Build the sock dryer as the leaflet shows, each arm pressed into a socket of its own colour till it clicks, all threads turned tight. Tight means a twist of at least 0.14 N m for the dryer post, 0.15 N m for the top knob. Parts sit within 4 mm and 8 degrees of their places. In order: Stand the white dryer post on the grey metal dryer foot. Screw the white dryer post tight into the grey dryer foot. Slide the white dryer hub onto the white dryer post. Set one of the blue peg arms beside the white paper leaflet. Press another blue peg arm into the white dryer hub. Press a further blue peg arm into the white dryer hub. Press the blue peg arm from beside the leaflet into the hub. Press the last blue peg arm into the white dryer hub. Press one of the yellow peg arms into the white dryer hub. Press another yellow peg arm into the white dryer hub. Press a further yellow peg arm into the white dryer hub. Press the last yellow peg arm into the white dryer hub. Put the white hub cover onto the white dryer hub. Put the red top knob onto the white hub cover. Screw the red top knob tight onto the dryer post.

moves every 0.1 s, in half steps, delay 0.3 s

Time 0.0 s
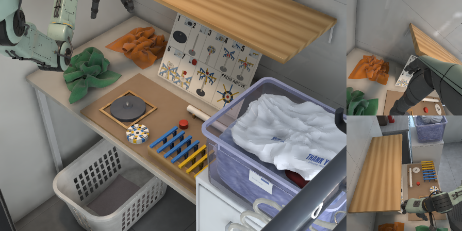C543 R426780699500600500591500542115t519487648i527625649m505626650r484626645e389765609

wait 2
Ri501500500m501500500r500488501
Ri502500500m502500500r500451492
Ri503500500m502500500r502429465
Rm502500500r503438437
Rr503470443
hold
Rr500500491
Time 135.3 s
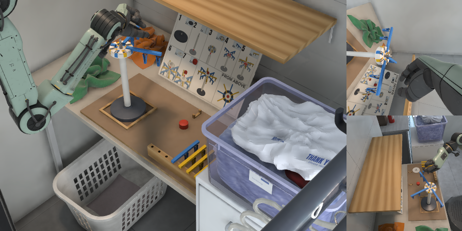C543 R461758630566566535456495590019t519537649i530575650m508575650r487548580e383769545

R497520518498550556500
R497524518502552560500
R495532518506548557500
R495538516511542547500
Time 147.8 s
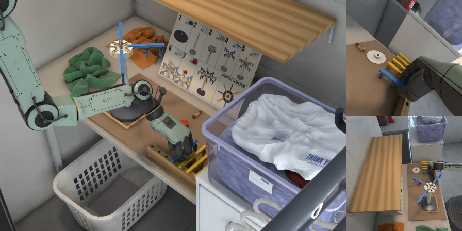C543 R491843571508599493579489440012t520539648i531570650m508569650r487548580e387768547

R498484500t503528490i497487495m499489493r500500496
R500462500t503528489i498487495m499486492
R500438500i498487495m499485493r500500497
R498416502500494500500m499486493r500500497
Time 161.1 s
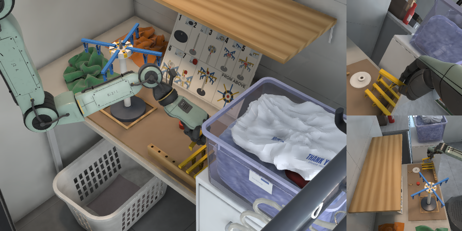C543 R503810559511599499588490453006t520543648i530568650m509569649r487550568e389768545

R429426567506424494500
R429430569507422492500
R427432573507422490500
R423432577507420490500
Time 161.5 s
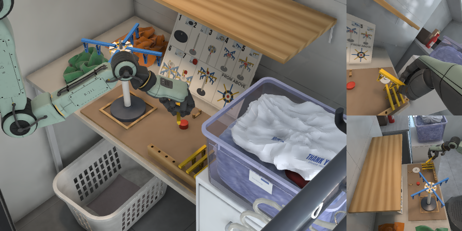C543 R488793574513599509599487505006t520543648i530568650m509569649r487551567e374769540

R420432579505420490500
R418436581503418490500
R418442583503416490500
R418446585503418490500
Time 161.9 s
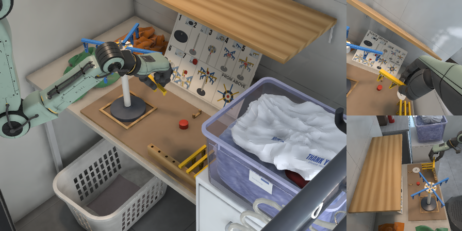C543 R471778590512597519578479559006t520543648i530568650m509569649r487551567e369769539

R416452586501418490500
R412458590499416492500
R412472590494420494500
R416488590488428497500
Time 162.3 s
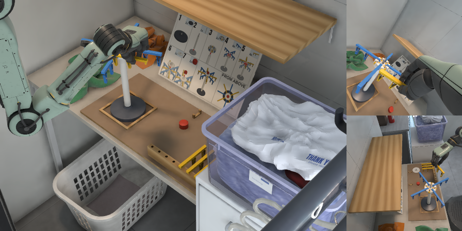C543 R453765608508596525527474593006t520543648i530568650m509569649r487551567e378769541

R424512583484442501500
R437540568484460503500
R457556547488476503500
R476556524492488503500
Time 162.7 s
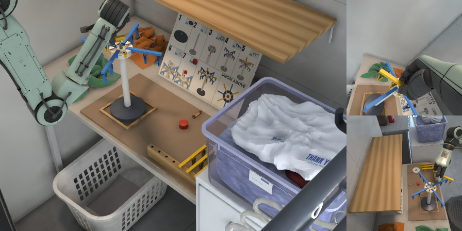C543 R433761627500598520472481594006t520543648i530568650m509569649r487551567e393767551

R491548509496496504500
R498536502
R500524502
R500516502500500500500
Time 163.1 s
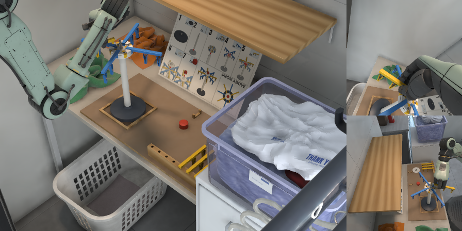C543 R425772636496599510457490590006t520543648i530568650m509569649r487551567e394767556

R500510500
hold
hold
hold
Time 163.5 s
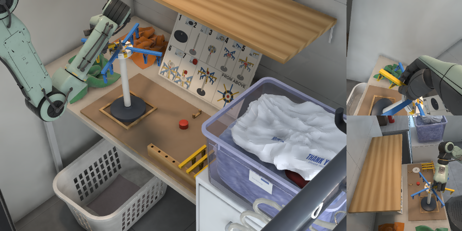C543 R425777636495599509457489590006t520543648i530568650m509569649r487551567e392767555

R500504502
R500508502498502502500
R498512500
R500510500
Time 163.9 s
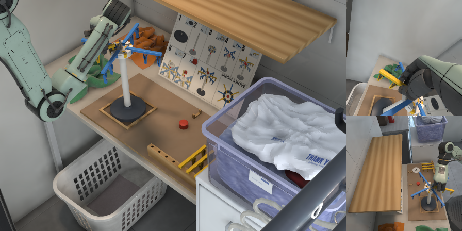C543 R425777636496599510457489590006t520543648i530568650m509569649r487551567e392767554

R500506500
hold
hold
hold
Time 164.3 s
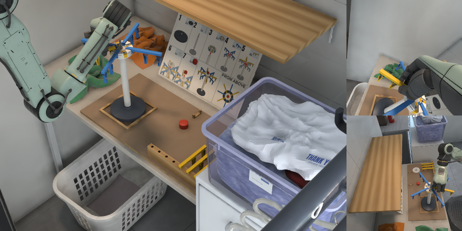C543 R425780636495599509458490590006t520543648i530568650m509569649r487551567e391767554

R500504500
R500508500
R500516500
R500524500
R500526500
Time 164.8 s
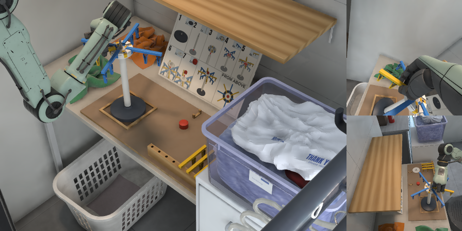C543 R425780636495599509458490590006t520543648i530568650m509569649r487551567e391767554

R500528498
R502528500
R502526500
R502512500
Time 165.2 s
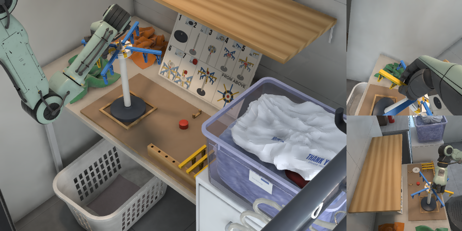C543 R425783636495599510458489590006t520544648i530568650m509569648r487551567e390768553

R502498500
R502496500
R500498500
hold
